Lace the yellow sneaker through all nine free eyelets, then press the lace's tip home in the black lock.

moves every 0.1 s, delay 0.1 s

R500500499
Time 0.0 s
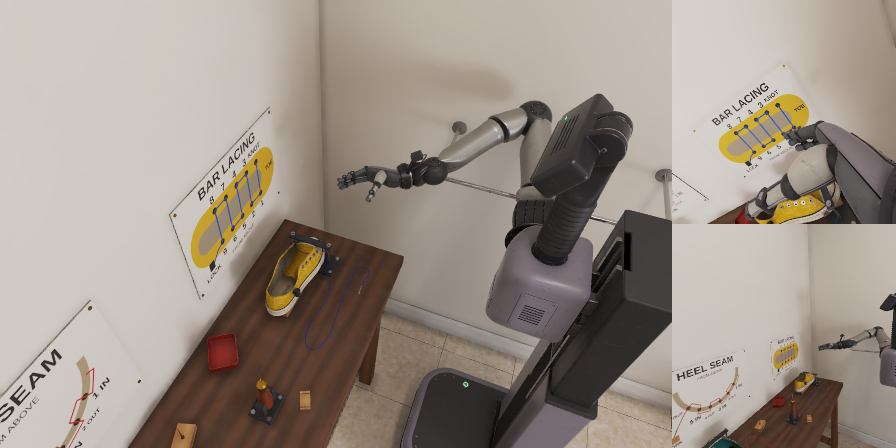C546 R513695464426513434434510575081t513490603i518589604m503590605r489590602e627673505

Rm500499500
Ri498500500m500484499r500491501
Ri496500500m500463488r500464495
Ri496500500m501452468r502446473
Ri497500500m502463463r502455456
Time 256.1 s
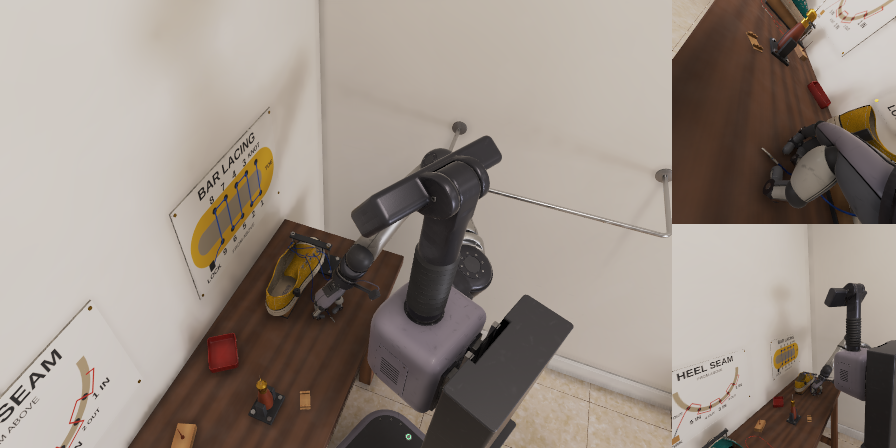C546 R497774425500600500410500455009t514524590i515555591m506536562r492534555e563680464

Rt501508497i501492497m500500498r500500498
Rt500499500i500499500m500500501r500499500
Rt500504499i500495499m500500499r500500499
Rt500498502i500500502m500500501r500500501
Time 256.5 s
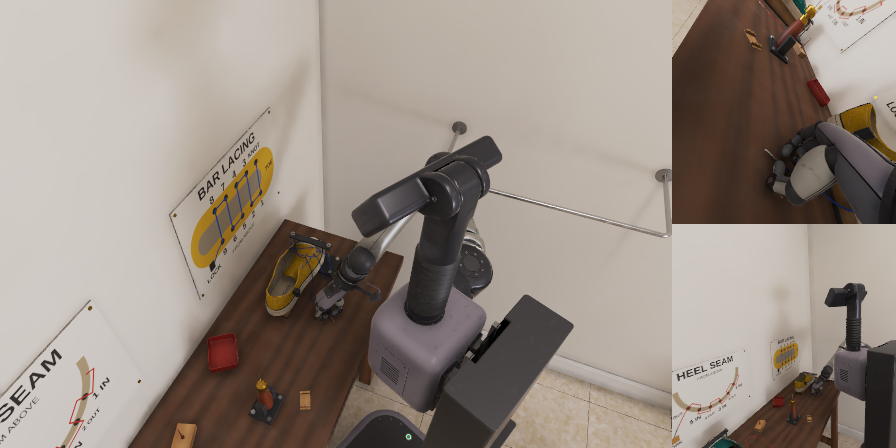C546 R497775424500600500409500458004t515527589i515551590m505536562r492533554e565681464

Rt500502501i500497501
Rt500502501i500497501r500500501
Rt499504501i500496501
Rt500504500i501496500
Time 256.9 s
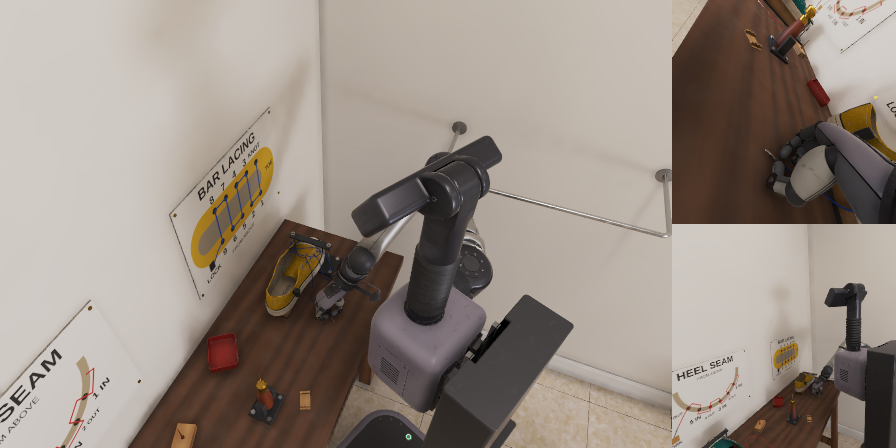C546 R497775424500600500409500458000t515529590i515548591m505536562r492534555e565681464

Rt500504500i501496500
Rt500504500i500496500
Ri500497500
Rt500499500i499500500
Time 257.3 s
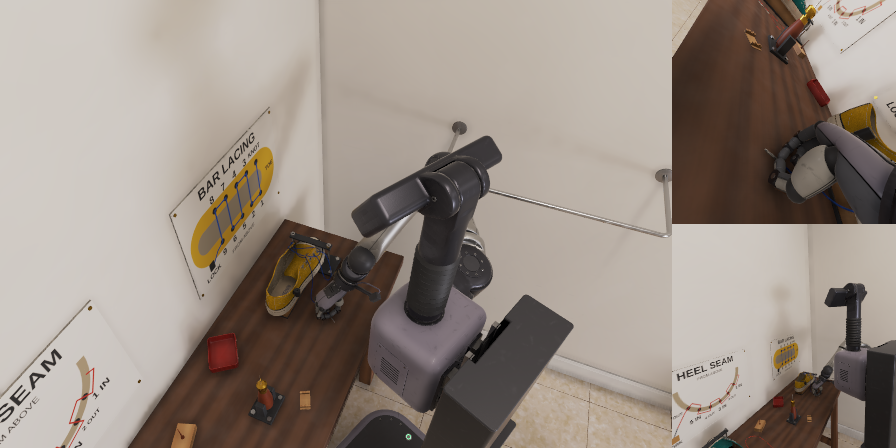C546 R497775424500600500409500457000t514533591i516544592m505536562r492534555e565681464

Rt501505497i501495497m500500499r500500499
Rt501510493i502490493m500500497r500500498
hold
Rt501511493i502489493m500500497r500500497
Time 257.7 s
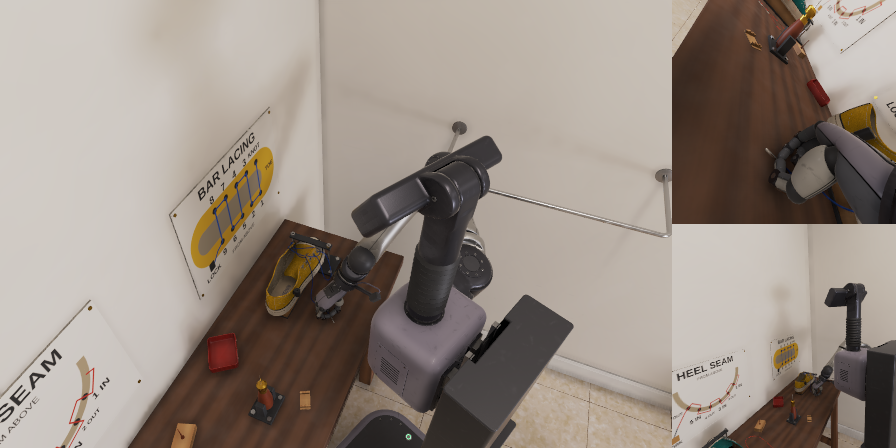C546 R497775424500600500409500458000t515533590i516544592m505536560r492534554e565681464

Rt502512493m500500497
Ri502488492r500500498
Rt502513492m500500497r500500498
Ri503487491r500500498
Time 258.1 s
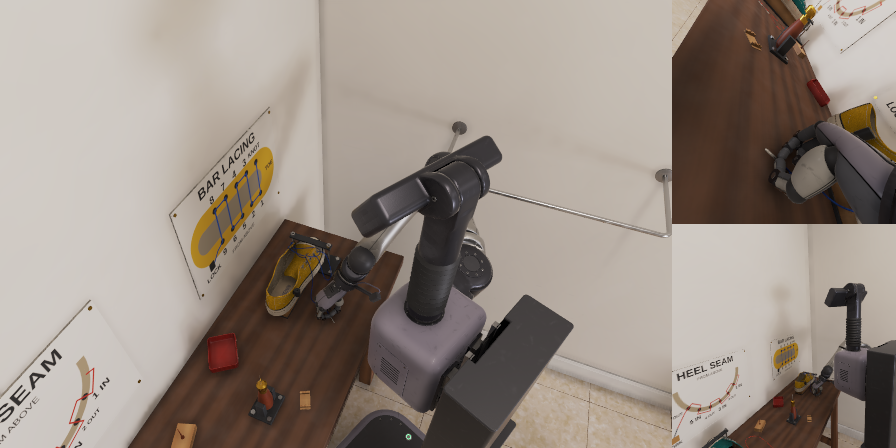C546 R497775424500600500409500458000t515533590i516544592m505536557r492534551e565681464

hold
Rt502514491i503487491m500500498r500501498
hold
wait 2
Rm500501499r500501499
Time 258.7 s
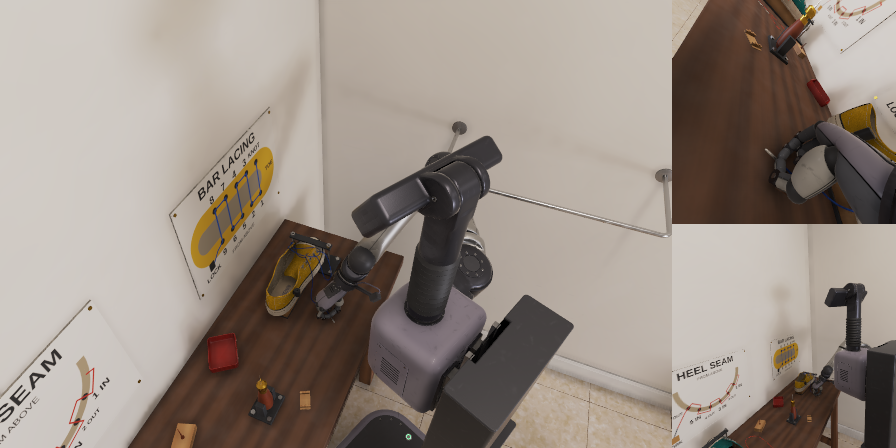C546 R497775424500600500409500458000t515533591i516544592m505537553r492535548e565681464

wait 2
R500492500
R499483500
R499474499500501500500
R499469499499503500500
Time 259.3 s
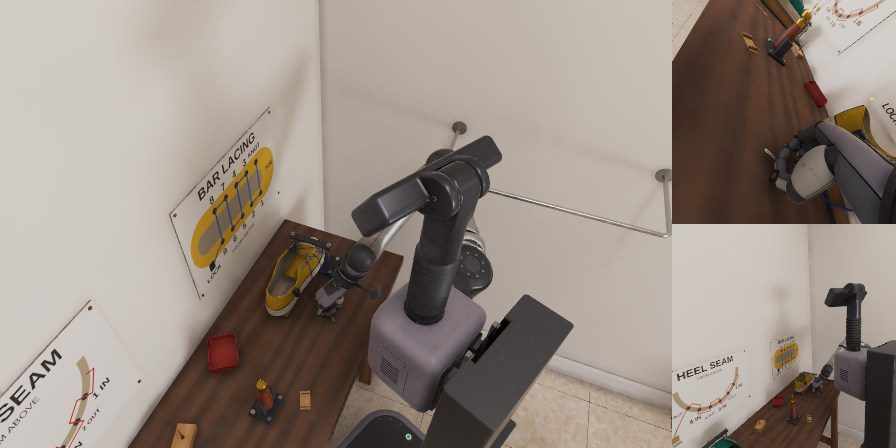C546 R497770425500600500409500458000t514533591i516544592m505537553r492536548e565676463

R497463501495511500500
R495459503491519499500e520475492
R492454507487527499500
R489450510485531499500
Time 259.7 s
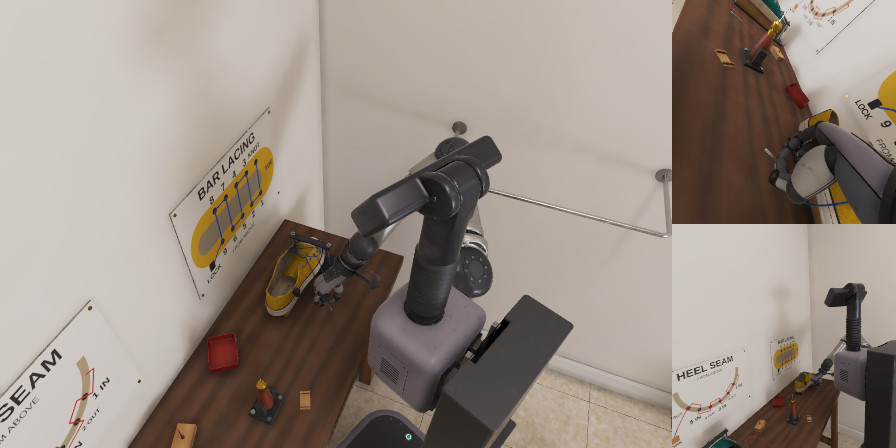C546 R496756426500600491403497476000t515533591i516544592m505537553r492536548e571667461

R485447514485534500500e528484489
R482444517485535501500e527486489
R481438517485535502500e527489489
R482432516484533504500e527490488
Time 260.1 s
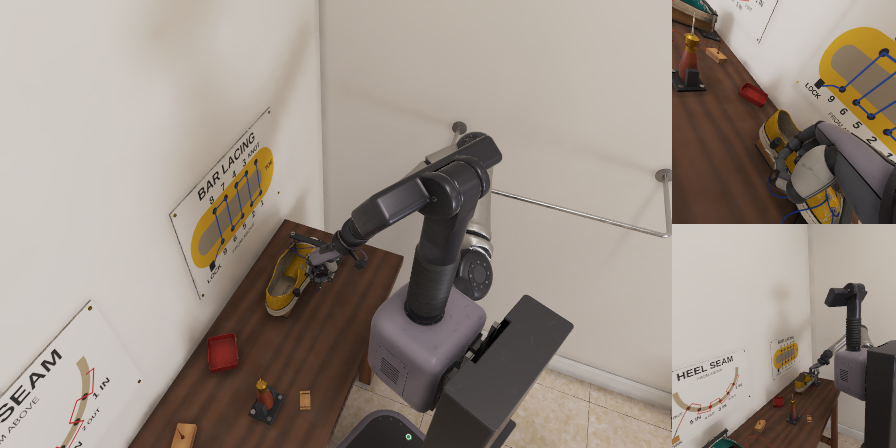C546 R490737431491596474402496519000t515533591i516544592m505537553r492536548e580661457

R484426513485530507500
R486422512485527509500
R486420511485524511500e522497489
R486420512485521513500e518505494
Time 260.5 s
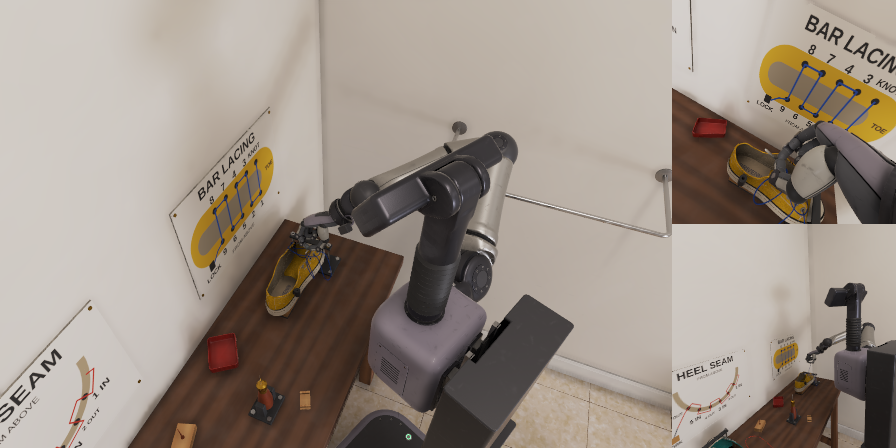C546 R484710435471588463415494552000t515533591i516544592m505537553r492536548e589659452

R486421514485519514500e513509499
R486421516485517515500e507504499
R486421516484516515500e501500500
R485421515485514516500e497495499
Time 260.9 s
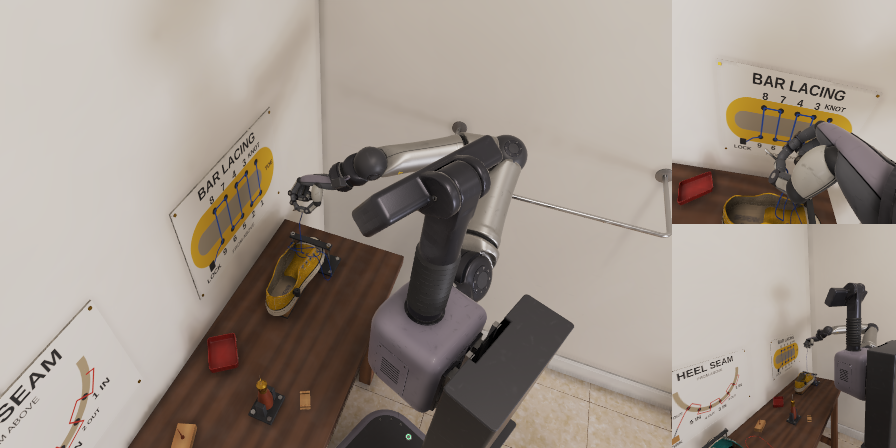C546 R479682441448574457429492570000t514533591i516544592m505537553r492536548e592660451

R485422514485513516500
R485422514486512515500
R485421514486512515500
R485421513486511515500
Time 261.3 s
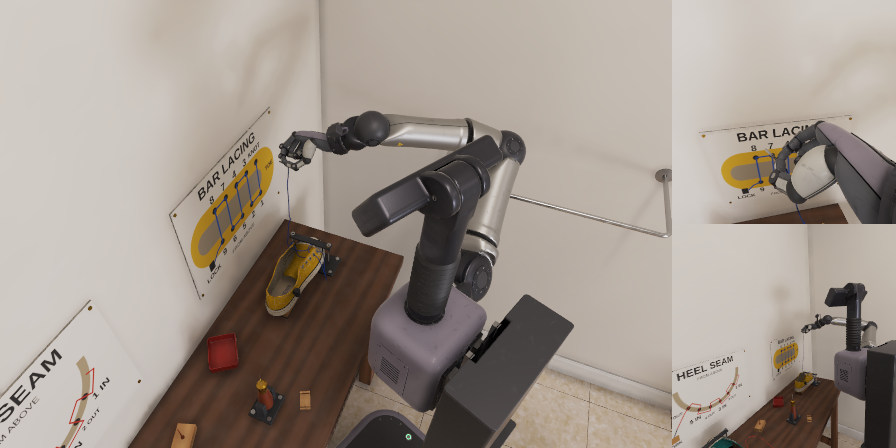C546 R473654446430555455443494582000t514533591i516544592m505537553r492536548e589655450

R484421513487511515500
R484422513487511515500
R484421513488510516500
R486421512488510516500
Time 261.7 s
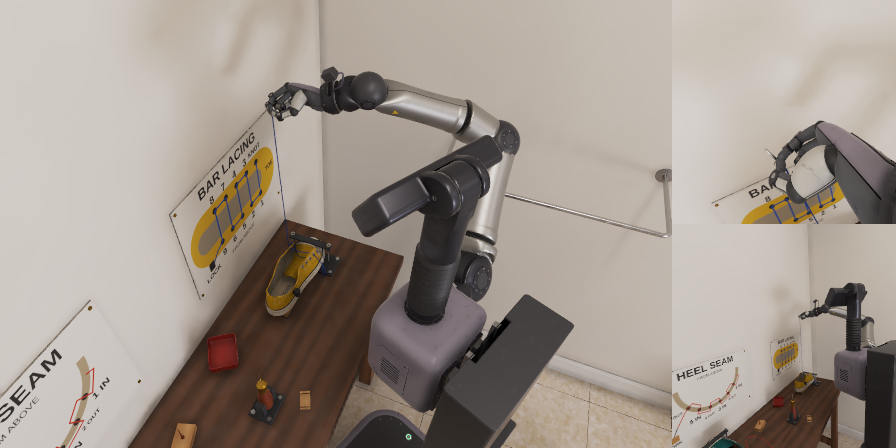C546 R467625451416533457454498589000t514533591i516544592m505537553r492536548e582646447

R489422511488509516500
R493425508489509516500
R498434505491507515500
R501444501493506513500
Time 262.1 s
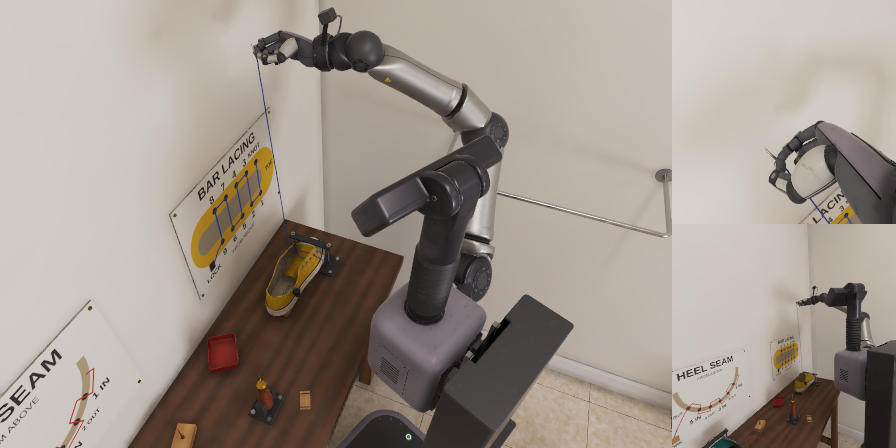C546 R464599455408512463463503593000t514533591i516544592m505537553r492536548e573638442

R503460500495504509500
R502474499497502506500
R501486498
hold
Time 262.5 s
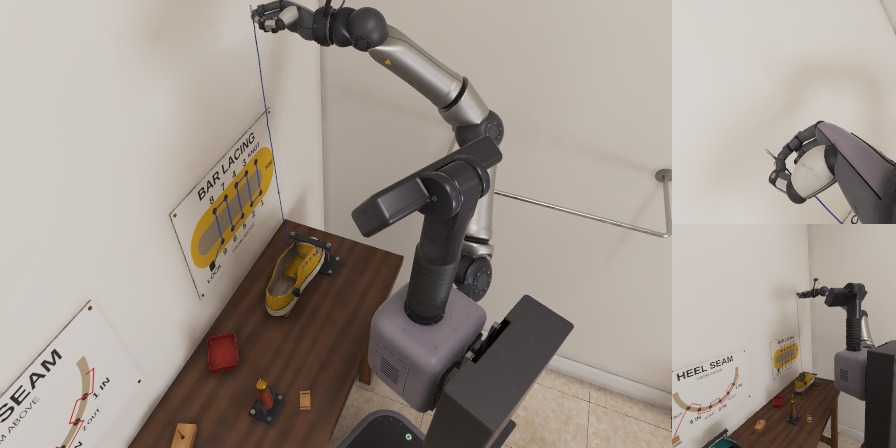C546 R465587455406502466466504594000t514533591i516544592m505537553r492536548e570635439

hold
hold
hold
hold
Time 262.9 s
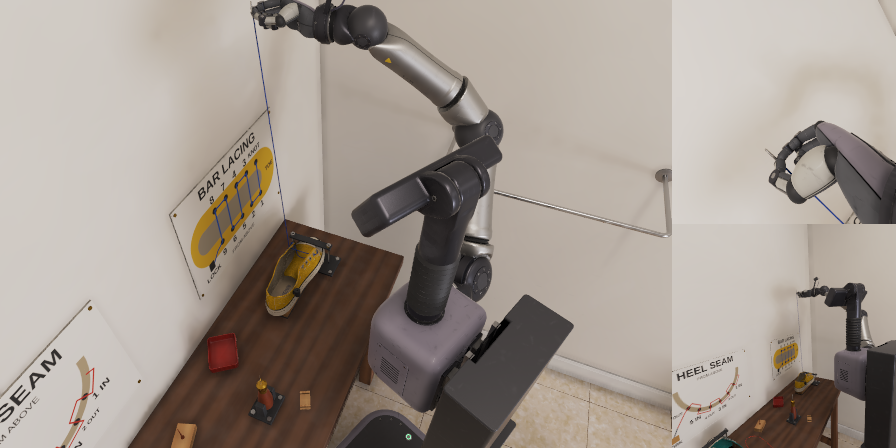C546 R465587455406502466466504594000t514533591i516544592m505537553r492536548e570635439

hold
R498499498
hold
hold
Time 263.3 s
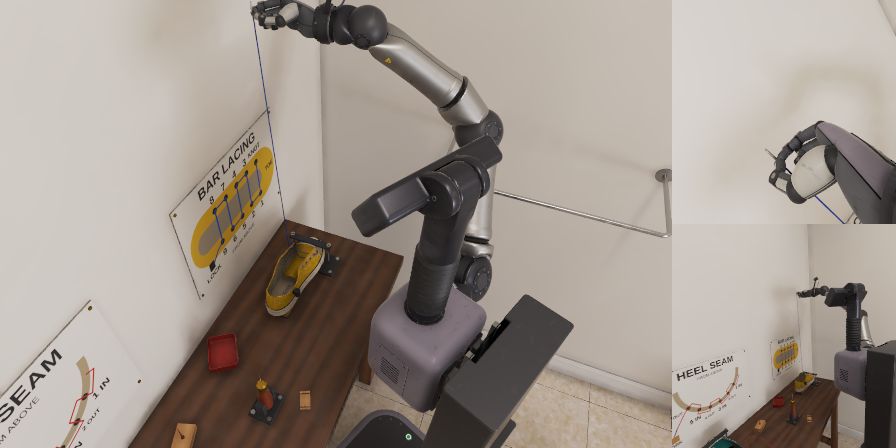C546 R465587455406502466466504594000t514533591i516544592m505537553r492536548e570635439

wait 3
R499497498
R499494498
R499492498
R499492498
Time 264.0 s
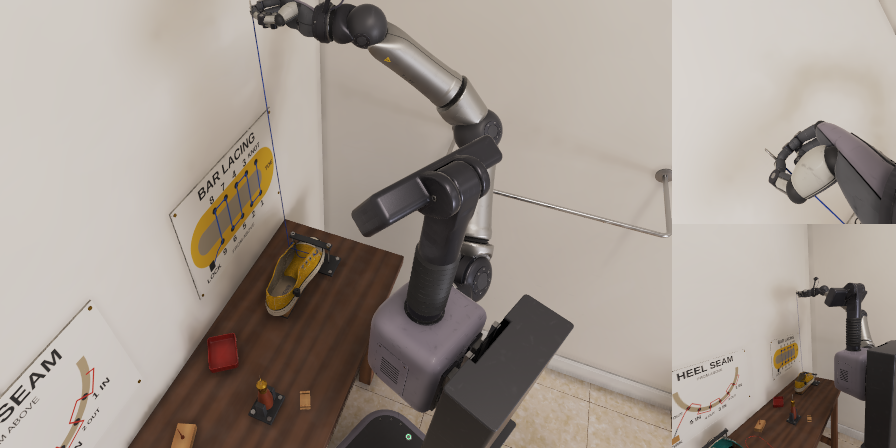C546 R465586455406502466466504594000t514533591i516544592m505537553r492536548e569635438

R499492498
R499492498
R499492497
R499492497
